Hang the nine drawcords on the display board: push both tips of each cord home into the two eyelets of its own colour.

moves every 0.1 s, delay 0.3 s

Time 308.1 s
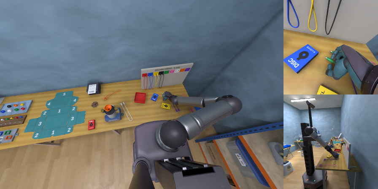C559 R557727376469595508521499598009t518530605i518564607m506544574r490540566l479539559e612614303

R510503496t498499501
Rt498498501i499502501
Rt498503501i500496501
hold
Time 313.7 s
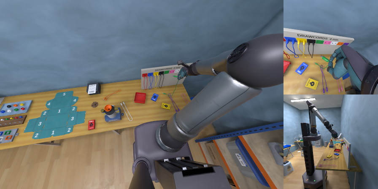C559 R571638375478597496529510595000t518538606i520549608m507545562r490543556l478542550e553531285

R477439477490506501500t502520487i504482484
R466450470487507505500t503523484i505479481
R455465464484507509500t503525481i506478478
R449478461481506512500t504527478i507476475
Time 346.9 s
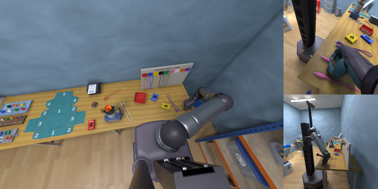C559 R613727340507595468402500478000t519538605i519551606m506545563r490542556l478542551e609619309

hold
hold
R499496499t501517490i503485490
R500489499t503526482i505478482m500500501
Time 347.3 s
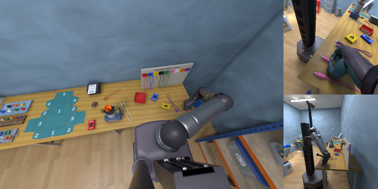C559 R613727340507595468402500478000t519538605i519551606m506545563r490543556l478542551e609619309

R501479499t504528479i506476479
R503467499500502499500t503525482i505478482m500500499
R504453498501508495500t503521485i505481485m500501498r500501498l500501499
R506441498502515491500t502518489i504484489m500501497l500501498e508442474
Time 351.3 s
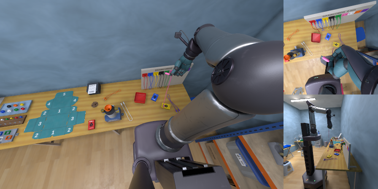C559 R534607345440563451536576555000t518539607i519551608m507545562r490543556l478542550e537527271

R507563510507526491500t504525480i506477480
R522564510508525489500t504527477i506476477e516502515
R533560512507525488500t505530474i507474474
R540556514506525488500t505529475
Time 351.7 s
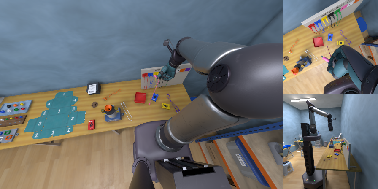C559 R523622349431567471553573544000t518539607i519551608m507545562r490543556l478542550e537527272

R547551516504526490500i507474475
R551547517503525492500
R556543518501521495500
R559539520501515497500
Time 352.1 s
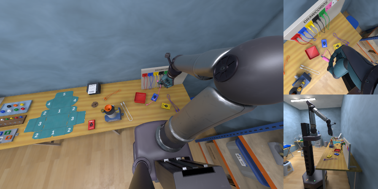C559 R532642354435576495571563531000t518540606i519551607m507545562r490543556l478542550e544529280

R562537521500509499500
R563535522
R561534524
R556531527
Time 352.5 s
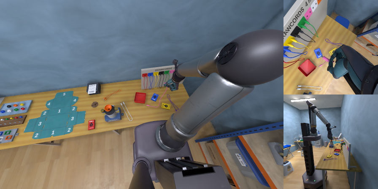C559 R549656361440579509579559516000t518540606i519551607m507545562r490543556l478542550e554533292

R539523530e530527528
R522514530e518521524
R507506524e507513517
R500501517t504526479i506476479r500500499e501507511
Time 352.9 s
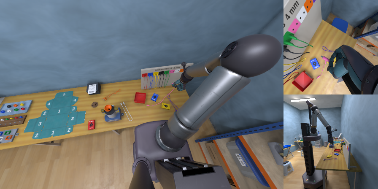C559 R568666369440579511580559514000t518540606i519551607m507545562r490543556l478542550e567542303

Rt503523483i505478482m500501498r500501498l500501499e499503506
R499499503t503519487i505482486
Rt502515490i503485489
Rm500499501
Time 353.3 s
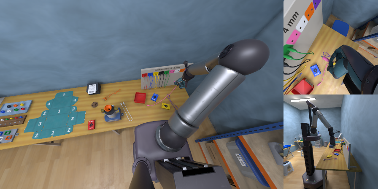C559 R571669377440579511580559514000t518540606i519551608m507545562r490543555l478542550e569546307

Rr500500501l501499501
hold
Rm500500501
hold
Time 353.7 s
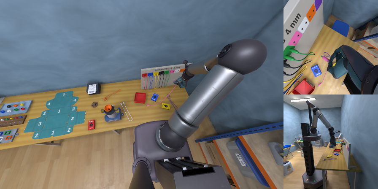C559 R571669377440579511580558514000t518539607i519551608m507546561r490544554l478543549e568546307

hold
hold
Rr500499500
hold
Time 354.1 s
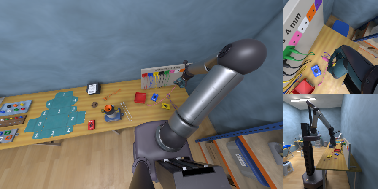C559 R571669377440579511580558514000t518539607i520551608m507545562r490544555l478542550e568546307

hold
hold
hold
hold
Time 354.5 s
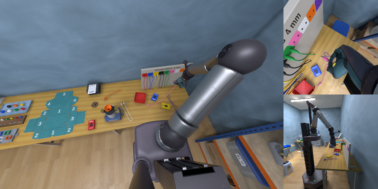C559 R571669377440579511580558514000t518539607i520551608m507545562r490543556l478542550e568546307

hold
hold
hold
hold
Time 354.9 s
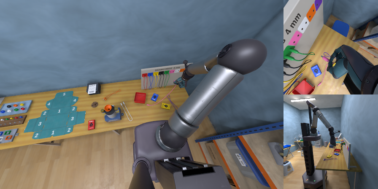C559 R571669377440579511580558514000t518539607i520551608m507545562r490543556l478542550e568546307

hold
hold
hold
hold
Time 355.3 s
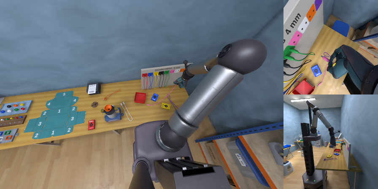C559 R571669377440579511580558514000t518539607i520551608m507545562r490543556l478542550e568546307

hold
R499501511504498500500
R498502524509496501500
R496503539514494502500
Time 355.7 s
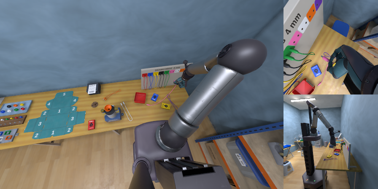C559 R571669377440579511580558514000t518539607i520551608m507545562r490543556l478542550e568546307

R495503547516493503500
R494502547513494502500
R494501543t502519487i504482486
R495500533t503522485i505480484e504515516
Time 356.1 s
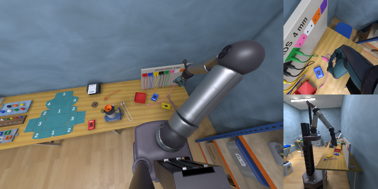C559 R570670385439577515578558523000t518539607i520551608m507545562r490543556l478542550e572550310

R496499523t502518488i504483487r500501500e501511513
R497499515t502516490i504485489
R498499510
R498500507
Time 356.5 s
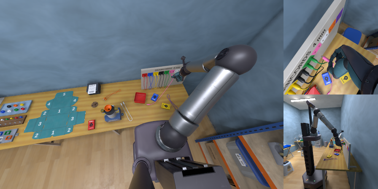C559 R569670399437575519576556531000t518539607i519551608m507545562r490543556l478542550e575555315

R498500507
R498499507500501500500
R498499508499502500500
R498498510499503500500t502519487i504482486
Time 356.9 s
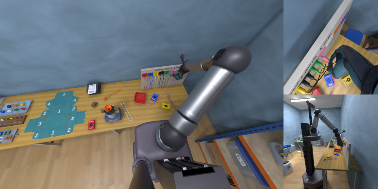C559 R568670402437575520577556531000t518539607i519551608m507545562r490544556l478542550e574556317

R497498512498503500500t503522484i505480483
R497497513498503499500t504525482i506478481
R496497514498503499500t504527479i506476478
R495497513t505529476i507474475
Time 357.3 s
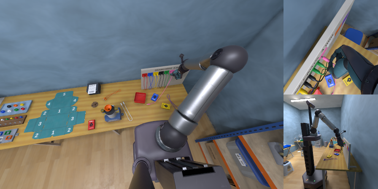C559 R568671405437575520577557529000t518539607i519551608m507545562r490544556l478542550e573557319

Rt505530474i507474473
R497499506501499500500i507474474
R499499503502498500500
R500499502
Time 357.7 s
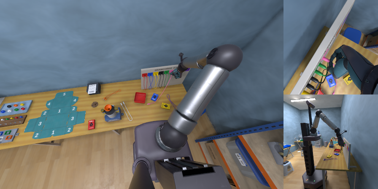C559 R567670407438576520578557525000t518540606i519551608m507545562r490544556l478542550e570557322

hold
R499499503501499500500
hold
hold
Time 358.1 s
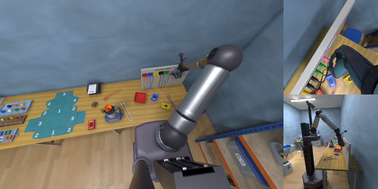C559 R567670406438576520578557527000t518541606i519551607m507545562r490544556l478542550e571557320

R499499503
hold
Rt505527476i507474476m500500501r500499500l500500501
R499499502t503518487i504483486m500498503r500498502
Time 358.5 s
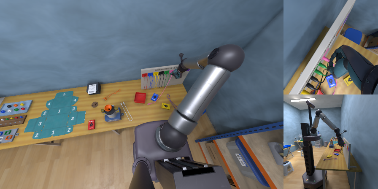C559 R568670406438576520578557528000t518541606i519551607m507545562r490544556l478542550e572557320

R499499501t501501497i500501497m500497506r500496505l501498505
R499499500t500490500i499513500m500500507r500499507l501497508
R501498499t499488501i498514500m500500506r500499505
R504495497t499487502i498514501r500500503
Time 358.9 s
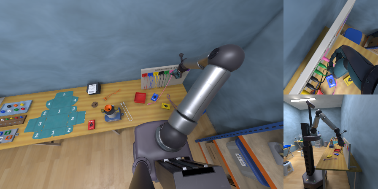C559 R568670406438576520578557528000t518540606i519551608m507544564r490542557l478542551e572557320

R507492493t499494501i499505501m500500505r500500502l500500502
R510487489499500500500t500499500i500500501r500500502
R513486483499501500500t500502499i500498500r500500502
R515486471498504500500r500500502
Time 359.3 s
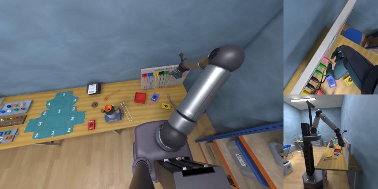C559 R568670405438576520578557528012t517528607i517566607m507544571r490540563l479539559e572556318

R516487460497506499500
R516488451496508499500r500500501
R514490450496508499500
R511493457497507499500e495482475
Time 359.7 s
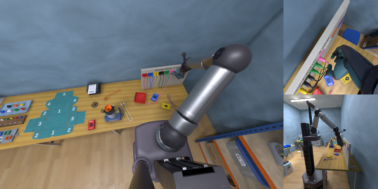C559 R572666400438576521578557525011t517529606i517565608m507544574r490541565l478539560e572552312

R509495468497506500500
R505497479
R503498488
R501498493
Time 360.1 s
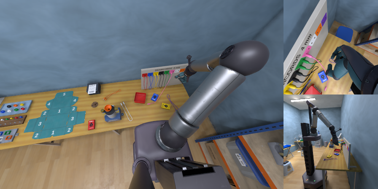C559 R577663385441577523581557517010t517529606i517565608m507544574r490540566l479539560e570545304

hold
R500499498
hold
hold
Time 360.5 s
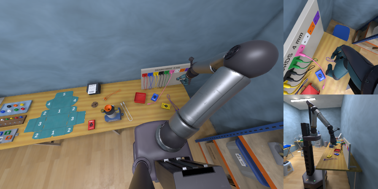C559 R578662381441578523581557514010t517529606i517565608m507544574r490540566l479539560e570544302

R490506495501493497500
R480512490502485494500
R467521484503475491500
R459526481505469489500
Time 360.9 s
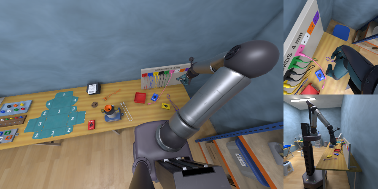C559 R578662381441578523581557514010t517529606i517565608m507544574r490540566l479539560e570544303

R453529479506464488500
R451531478508462487500
R451531477509461488500
R450532477510461489500
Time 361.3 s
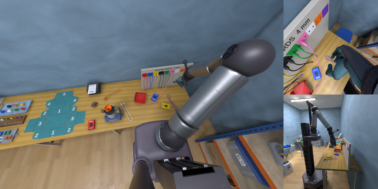C559 R568669377445583511579549537010t517529606i517565608m507544574r490540566l479539560e567544305

R450532477511461490500
R451532477512461492500
R452534478513461493500e467522542
R455537479514461495500e473531545
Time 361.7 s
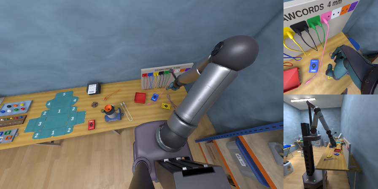C559 R553680370454589497562534571010t517529606i517565608m507544574r490540566l479539560e560546313

R458541481515461496500e481541549
R463545483515461498500e492551549
R470549486515463499500e503559547
R477551489513467501500e509563541
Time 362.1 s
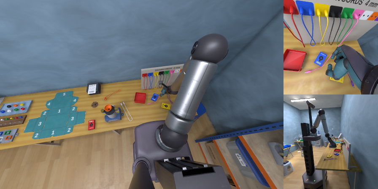C559 R539691363464593492527518594010t517529606i517565608m507544574r490540566l479539560e551554327

R485545492510477501500
R492535495505487501500
R497521497
hold
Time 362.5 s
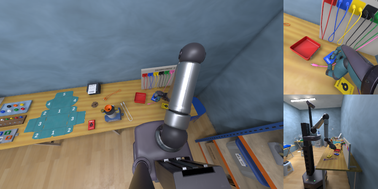C559 R529706359468595493488503599010t517529606i517565608m507544574r490540566l479539560e552573340

R500504499
hold
hold
hold
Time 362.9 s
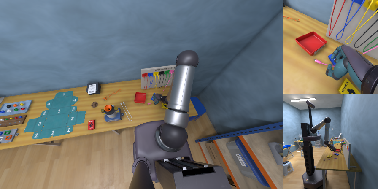C559 R528713358468595493481501598010t517529606i517565608m507544574r490540566l479539560e553578343

hold
hold
hold
R501499500
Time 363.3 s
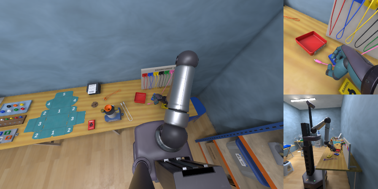C559 R528714358468595493481501598010t517529606i517565608m507544574r490540566l479539560e553579343

hold
hold
hold
R500500499
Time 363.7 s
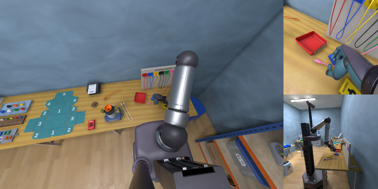C559 R528714358468595493481501598010t517529606i517565608m507544574r490540566l479539560e553579343

hold
R493504498502500500500
R481512495505500501500
R471521493508500502500
R469529493509500502500
R475529494508500501500
R484526496
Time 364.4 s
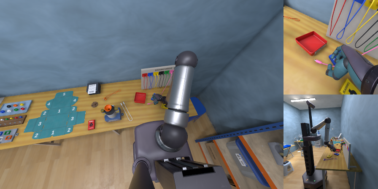C559 R525715358468595496481498598010t517529606i517565608m507544574r490540566l479539560e551583346

R492518496
R498511495
R501505493497500500500
R502503492492500499500
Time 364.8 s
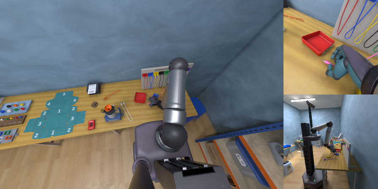C559 R517724356467594503481490598010t517529606i517565608m507544574r490540566l479539560e548596350

R502502492489500498500
R501502494t500499501
R503502496
R507501498
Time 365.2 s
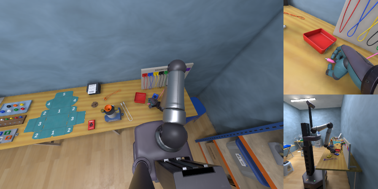C559 R517727355467594499481494598010t517530605i517565608m507544574r490540566l479539560e547596350

R511502499
R513502501t500498502i500499501
R512503501t499498502
hold
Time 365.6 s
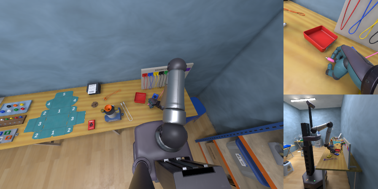C559 R518727353468595494481500598009t518530606i518565607m507544574r490540566l479539560e548594350

Rt498504501i500495501
Rt498504500
Rt498504500
Rt498503500i500495500
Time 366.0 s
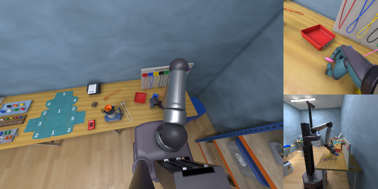C559 R521727354468595494481500598009t519530606i518563607m507544574r490540566l479539560e549594350

hold
Rt499502500i501496500
Rt499500499i500499499
Rt500506497i501494497m500500497r500500498l500500498
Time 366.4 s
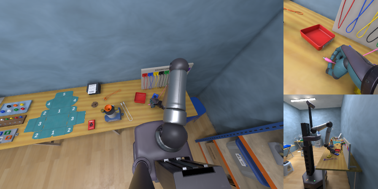C559 R521727354468595494481500598002t519534606i518558607m507544574r490540566l479539560e550594350

Rt500511494i502489494r500500497l501500497
R501502499t501513494i503488494m500500497
Rt501513494i503487494m500500497r500500497l501501497
Rt501513494m500500497r500500497
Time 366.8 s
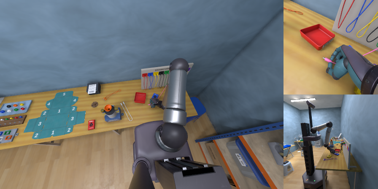C559 R521727354468595494481500598000t519535605i519556606m507544573r490540565l478539559e550594350

Rt501514493m500500497l500500498
Ri503487493m500500497r500500497l500500498
hold
Rm500500497r500500497l500501498
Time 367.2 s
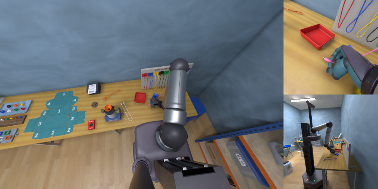C559 R521727354468595494481500598000t519536605i519555607m507544569r490540561l479540555e550594350

hold
Rt502520488i504482488m500500497r499501498l500501498
R501501499t502521487i504481487
R501500499m500501498l500501499
Rt502521487r500501499l500501499
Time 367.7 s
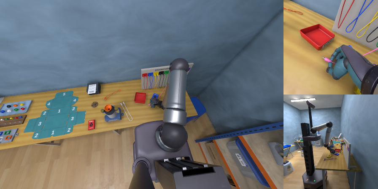C559 R522727354468595494481500598000t519536605i519555607m507544565r490541558l479541552e550594350

Rt502521486i504480486
hold
Rt502521486r500502499
R500501499
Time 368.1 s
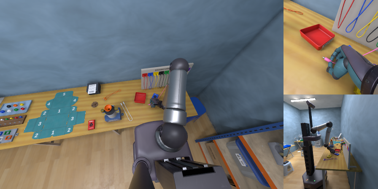C559 R522727354468595494481500598000t519537606i519555607m507545563r490542556l478542551e550594349

R500500499t503525482i505477482
R500495499t504528478i507474478
R500489499t504529477i507473477
R501480500500501500500t504527479i507474478
R503471501499502500500t503523483i506476482m500500498r500500499l500501499
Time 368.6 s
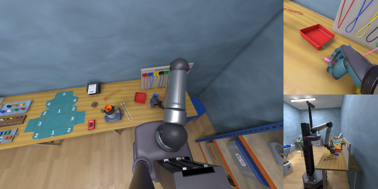C559 R522727354468595494481500598000t519538606i519555607m507545563r490543556l478542551e550594349

R507459503496510499500t502520486i505479485r499501498l500501498
R513448506493518498500t501516490i504482489m500501498
R520442511490527498500t501515491i503484490r500500499l500500499
R528441515488531498500m500500501r500500501l500499501
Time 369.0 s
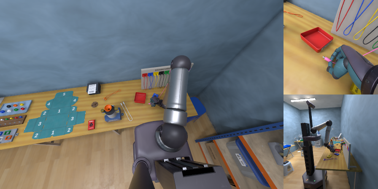C559 R522719354468595493483501599000t519538606i519555608m507545562r490544555l478543550e550585347

R536446520486533499500t502517489i504483489
R543451524486534500500t501515490i503484490r500500501
R549458527486534501500l501500501
R552462530486534502500
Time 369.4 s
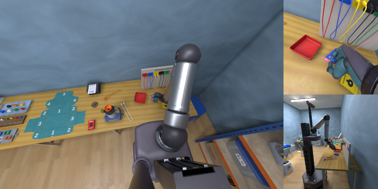C559 R530701359468594492514513598000t518537607i519555608m507545562r490544555l477542550e548562335

R554466531486534504500
R555467532486534505500
R556468531487534507500
R555468531488533508500
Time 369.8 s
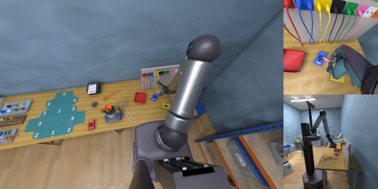C559 R545689368463592490548528583000t518537607i519554608m507545562r490544555l478542551e553550322

R554468532489533509500t502517489i504483489
R553469533490533509500
R547472535491532510500
R539476536492530510500t502519488i504482488
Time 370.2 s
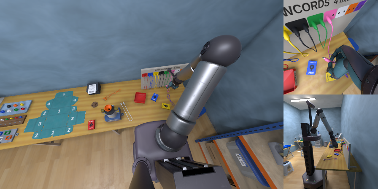C559 R564677380451587495573544552000t518537607i519554608m507545562r490544555l478542551e561548316

R524483534495524509500t501516490i503484490e510515513
R511491530496517507500t502519488i504482487
R502496521498511504500
R499499513499506502500t502516490i503484490
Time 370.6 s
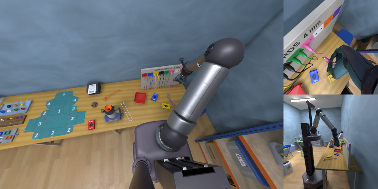C559 R575670390443582504580555526000t518537607i519554608m507545562r490544555l478542551e565551318

hold
hold
hold
hold
